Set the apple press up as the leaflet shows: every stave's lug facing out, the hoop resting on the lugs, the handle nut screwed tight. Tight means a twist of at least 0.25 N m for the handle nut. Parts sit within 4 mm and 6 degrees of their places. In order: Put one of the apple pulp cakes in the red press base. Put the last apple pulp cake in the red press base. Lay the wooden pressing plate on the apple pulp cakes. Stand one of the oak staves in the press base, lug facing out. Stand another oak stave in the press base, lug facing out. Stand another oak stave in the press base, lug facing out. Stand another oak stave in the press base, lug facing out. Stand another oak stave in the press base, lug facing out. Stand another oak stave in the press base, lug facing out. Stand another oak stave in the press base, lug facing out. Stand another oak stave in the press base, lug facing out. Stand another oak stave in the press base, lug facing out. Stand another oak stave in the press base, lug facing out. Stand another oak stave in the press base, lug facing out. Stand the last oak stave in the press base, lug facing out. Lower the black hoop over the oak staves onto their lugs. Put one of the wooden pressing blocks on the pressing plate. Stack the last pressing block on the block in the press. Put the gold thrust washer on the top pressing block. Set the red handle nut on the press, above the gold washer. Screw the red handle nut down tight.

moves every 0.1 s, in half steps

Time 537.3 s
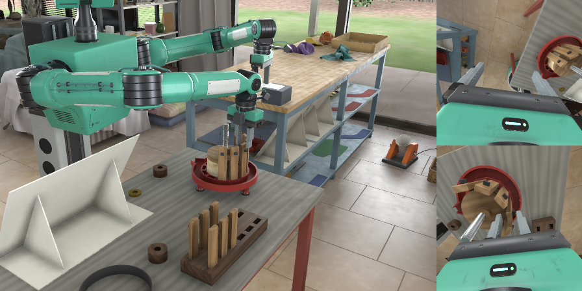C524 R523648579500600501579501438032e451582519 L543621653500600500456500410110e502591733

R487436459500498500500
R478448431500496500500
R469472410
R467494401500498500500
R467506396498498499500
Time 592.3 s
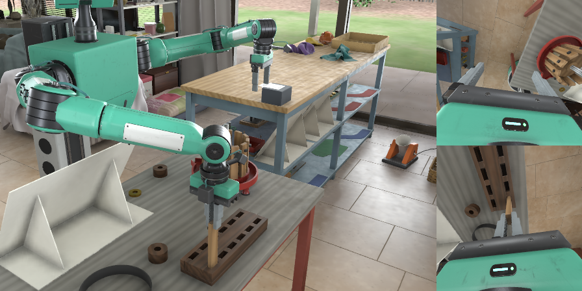C524 R499652470500600500583501445011e407582477 L543621653500600500456500410110e502591733

R497422523500484500500e501466507
R499418548500474500500e500458511
R497422573500466500500
R497428588500462500500
R496432594500462500500
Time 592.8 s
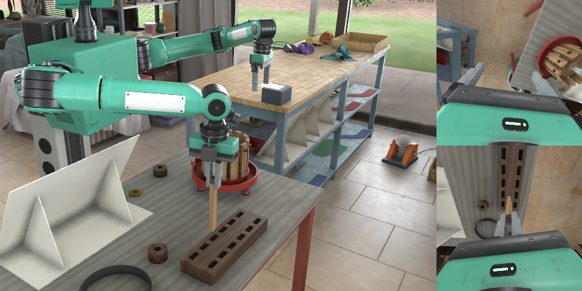C524 R499634484500600500594500466011e405572478 L543621653500600500457500410110e502591733

R495438596502462501500
R496442599502462501500
R496446599502462501500e521468522
R497448601500462500500
R494450604500462500500
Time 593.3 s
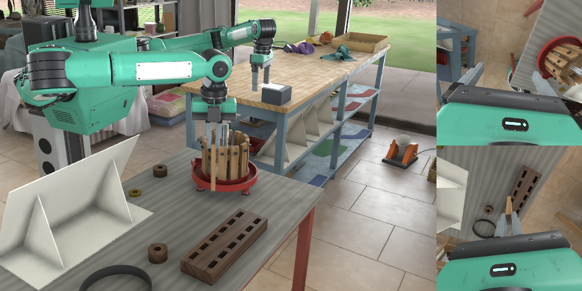C524 R498618513500600500600500505011e408563483 L543621653500600500456500410110e502591733

R494456604502462501500
R495460607502462501500
R495462607500462500500e537476536
R496468609500462500500e540476539
R495474611503462499500e543480543
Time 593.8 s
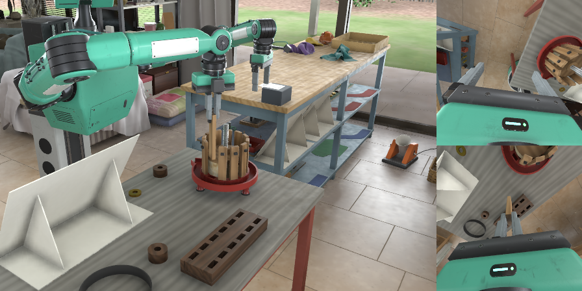C524 R497609541499600500592501539011e417557491 L543621653500600500456500410110e502591733

R495482611503462499500
R493492611500464500500
R494512609500464500500
R495534601500462500500
R494564578502462501500e548528530
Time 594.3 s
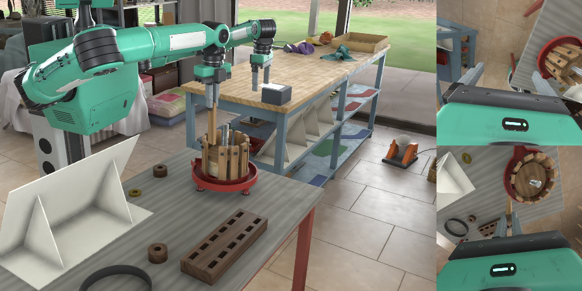C524 R496612570499600499574501568011e429555503 L543621653500600500457500410110e502591733

R494588554503464499500e540540518
R495602526503474499500e531550505
R497604507500486500500
R496592500500494500500
R496572500
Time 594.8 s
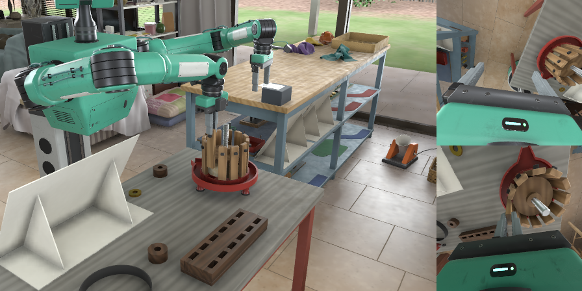C524 R496638575499600500561500579011e437567504 L543621653500600500456500410110e502591733

R496544498
R496524498
R498508499
R498502499
hold
hold
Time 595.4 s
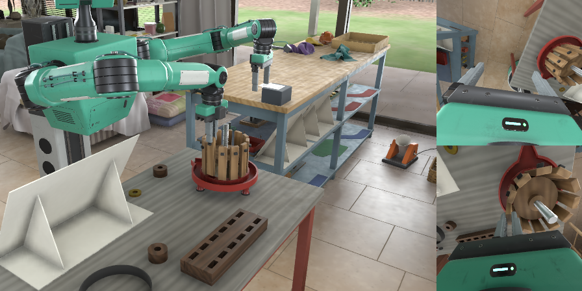C524 R496643575499600500562500579011e438571504 L543621653500600500457500410110e502591733

hold
hold
R496498498
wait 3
R499502502
R499508502499502497500
R499510502
R497510501
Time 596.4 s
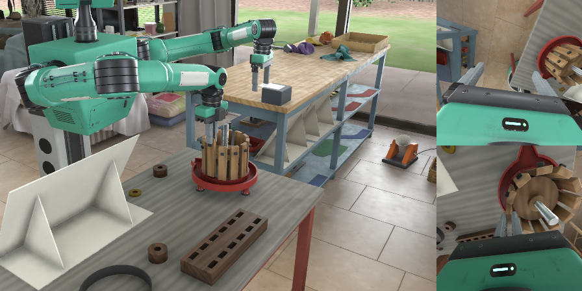C524 R496644575500600500562500578011e438571504 L543621653500600500456500410110e502591733

R498516499
R496520498
R496522498
R496518498
R498510499
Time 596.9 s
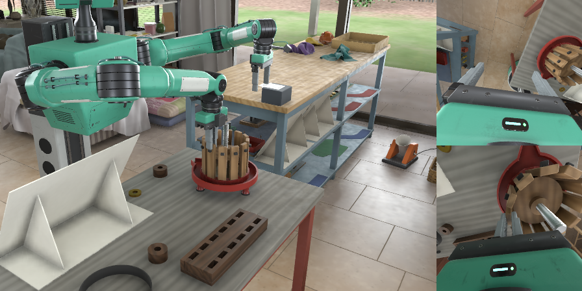C524 R496650575501600500562500578011e439574504 L543621653500600500456500410110e502591733

R498502499
hold
hold
R496500498500500500521
hold
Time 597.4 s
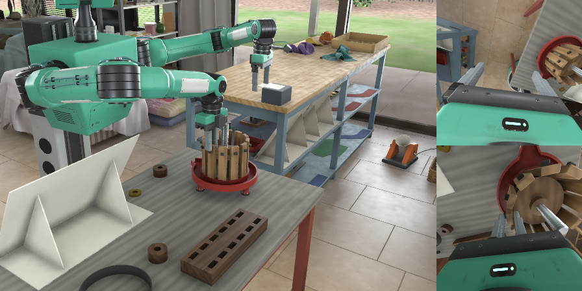C524 R496650575500600500562500578031e439574504 L543621653500600500456500410110e502591733

hold
hold
R498484499e500490504
R498460499e498478505
R492444483e482472490
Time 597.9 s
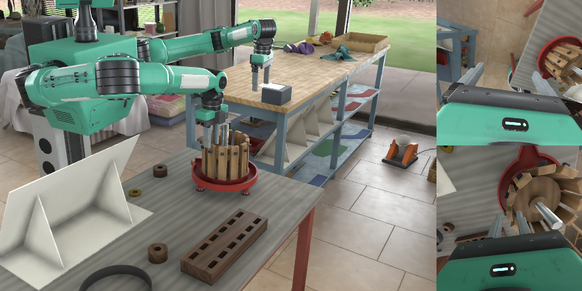C524 R496645575500600500562500578032e439572504 L543621653500600500456500410110e502591733

R481448454
R469470425
R463494405502502501500
R460514397
R459524399e432518440
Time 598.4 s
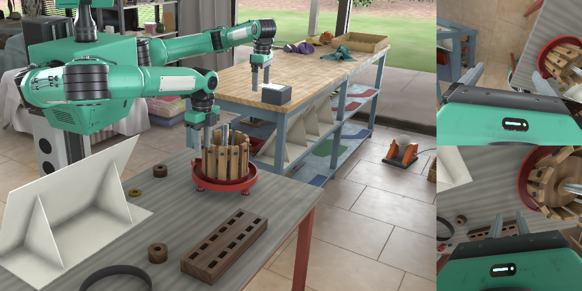C524 R488642553500600501563499578032e424571490 L543621653500600500456500410110e502591733

R462528403e434516447
R462530403
R462532403
R461534400
R462534403498502499500
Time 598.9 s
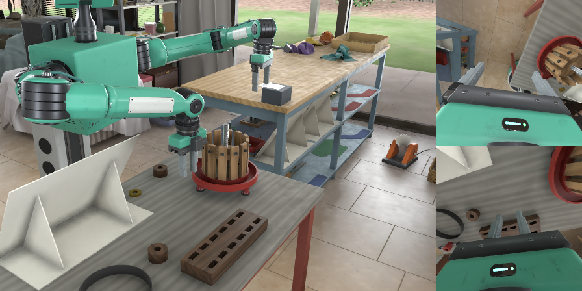C524 R479651527500600500563499578032e405577477 L543621653500600500456500410110e502591733

R462534403e433520469
R461534404499502502500
R463534405
R463536405
R464534403
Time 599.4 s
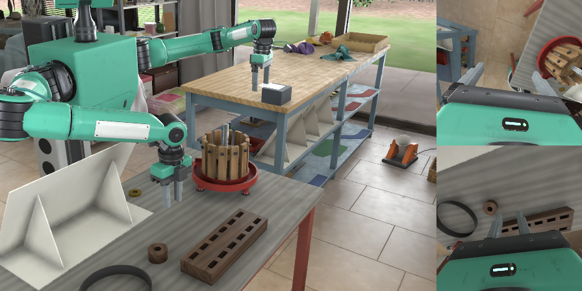C524 R470660502500600500564500577032e387584469 L543621653500600500456500410110e502591733

R462534403e443520486
R462536403498502499500e450518489
R463534405e451516492
R463534405
R465530410
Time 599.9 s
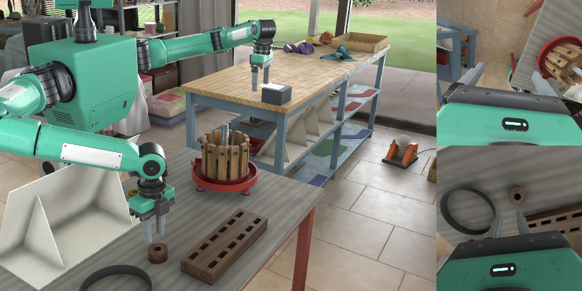C524 R461670476500600500565500576032e372589466 L543621653500600500457500410110e502591733

R470524419
R475518441500502500500
R486508468
R493502486
R497500497
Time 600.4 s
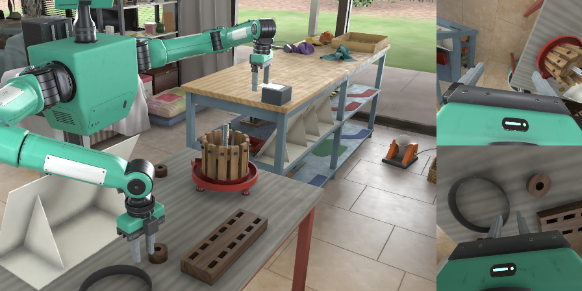C524 R456673465500600500565500576032e367592466 L543621652500600500456500410110e502591733

hold
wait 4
R500498504
hold
hold
hold
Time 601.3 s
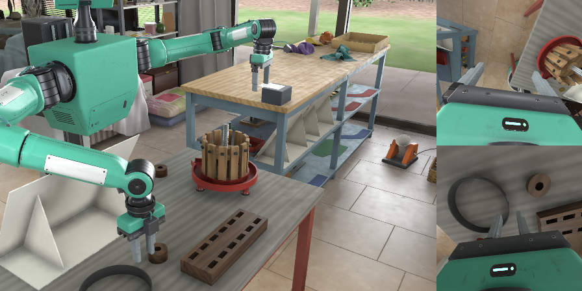C524 R457674466500600500565500576032e367592466 L543621653500600500456500410110e502591733

R497518503500500500497
R493538506
R492554508e515508500
R493556506e515510500
R494546504498498499500
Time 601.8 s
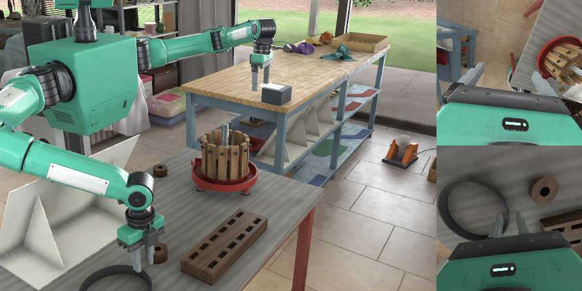C524 R456684467500600500565500576029e369594466 L543621652500600500456500410110e502591733

R495532502
R499518502
R500508500
hold
hold
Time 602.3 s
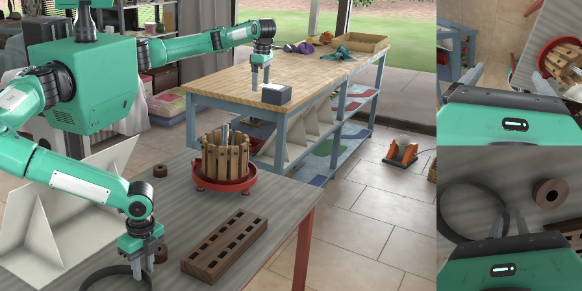C524 R456689467500600499565500576029e370596466 L543621652500600500456500410110e502591733

hold
R497498501500500500471
hold
hold
R499498502
R501482503500502500500
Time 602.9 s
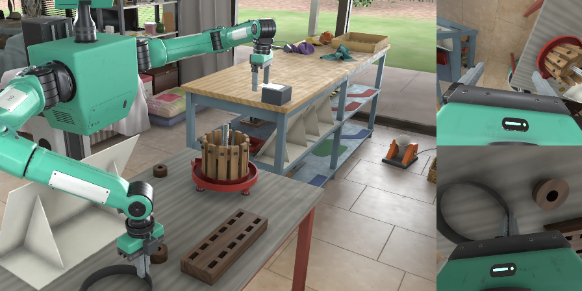C524 R455689467500600500565500576003e370596465 L543621652500600500457500410110e502591733

R502452505500504500500
R512426518500508500500
R525416542498514499500
R536416562497518501500
R542422573499518502500e551464507
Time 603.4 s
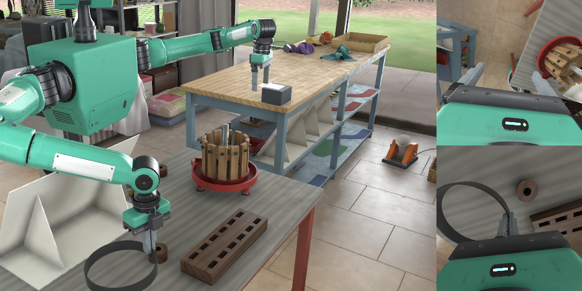C524 R460673474501600500572499569003e370591466 L543621652500600500457500410110e502591733

R546430575499518502500
R545434576499518502500
R547436577499518502500
R546438579497520501500
R546440579497520501500e569466521
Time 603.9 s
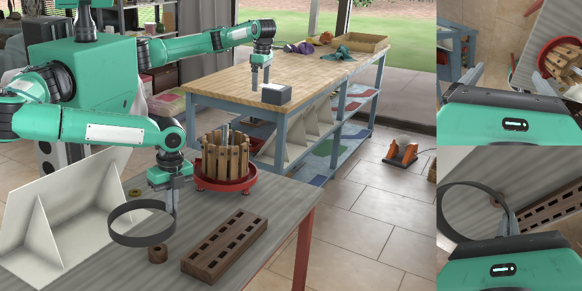C524 R473656494500600500583500556003e384583469 L543621652500600500456500410110e502591733

R548440580499518502500e574464526
R548442580499518502500e574464530
R550444581500518500500e573470532
R549446583500518500500e574470536
R549448583499520502500e576468542
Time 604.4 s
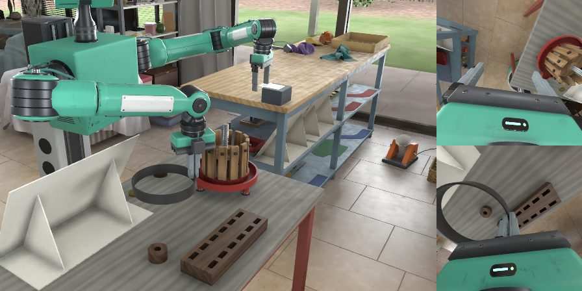C524 R486642516500600500592500540003e402574476 L543621653500600500456500410110e502591733

R549450583499520502500e577468549
R550450585499518502500e575470552
R550452585497518501500e574472556
R550454585498518499500e574474561
R550456585500518500500e570478563
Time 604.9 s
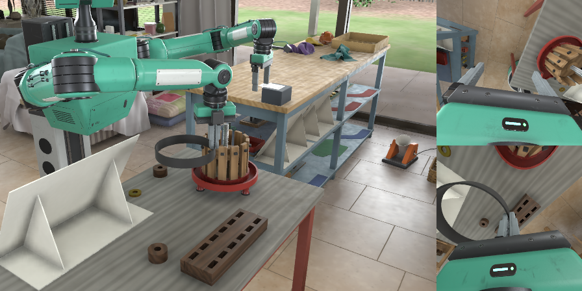C524 R500630538499600499597501523003e421566490 L543621653500600500456500410110e502591733

R550458585499520502500e570478570
R552462586499520502500e569480576
R553466589500518500500e566484579
R551472588500518500500e562492582
R552476590500520500500e562496588
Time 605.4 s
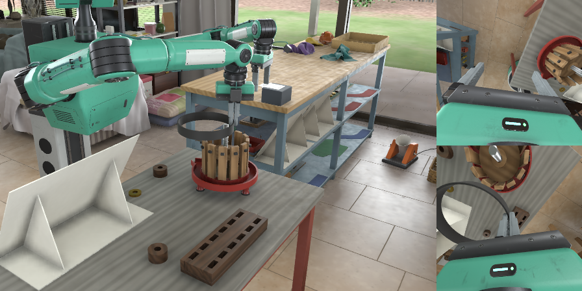C524 R514621561499600499600501505003e438561509 L543621653500600500456500410110e502591733

R552486590500520500500e562502593
R553500589500518500500e560512594
R546526579499518502500e553528584
R537556566499518502500e548542571
R523572543500516500500e535544546
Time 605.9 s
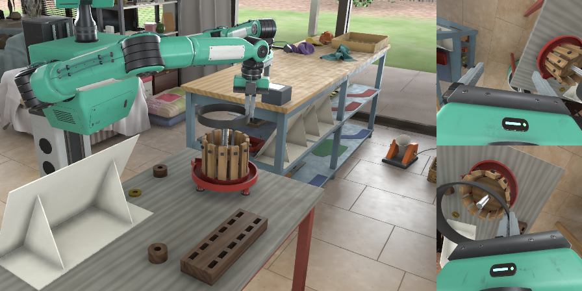C524 R528626584498600499599502487003e452564531 L543621653500600500457500410110e502591733

R510570517502510501500e522542520
R498552499502504501500e515532506
R495530496
R495512498
R496502500
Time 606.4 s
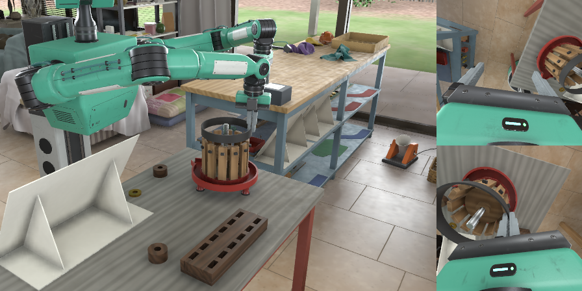C524 R529638586499600500598501482003e454570532 L543621653500600500456500410110e502591733

hold
hold
hold
R496496498501500503500
R496498498
R494508499500500504500
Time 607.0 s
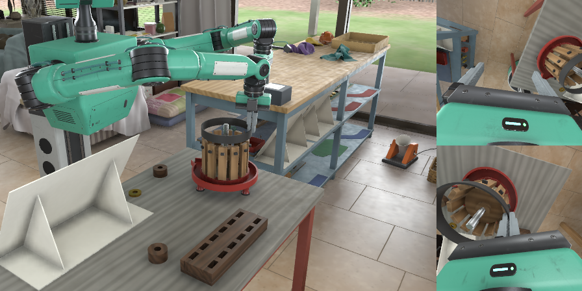C524 R529639586498600500598502482003e454571532 L543621653500600500457500410110e502591733

R492518499
R494518499501500503500
R494512499
R494508499
R496508500500500500500
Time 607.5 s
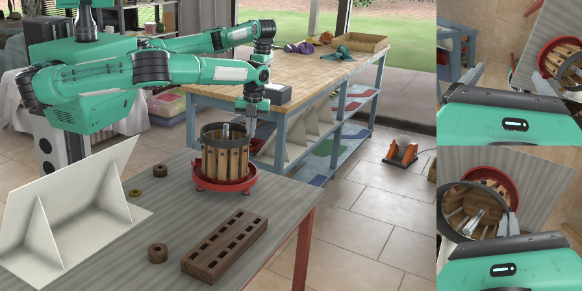C524 R529644586497600500598503482003e455573532 L543621653500600500456500410110e502591733

R498508499501500498500
R496510498500500496500
hold
R496498500
hold
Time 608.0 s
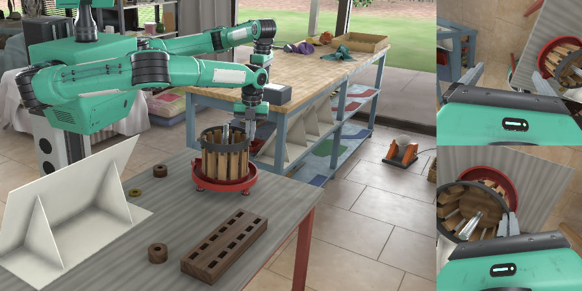C524 R529646586501600500598499482003e455573531 L543621653500600500456500410110e502591733

hold
hold
R496496498
R495496496
R493496495
hold
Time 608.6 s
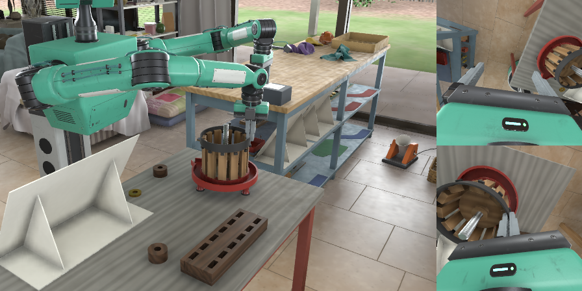C524 R529646586500600500598500482003e455574531 L543621653500600500456500410110e502591733

R496496498
hold
hold
R496492500
R496488500
R496488500
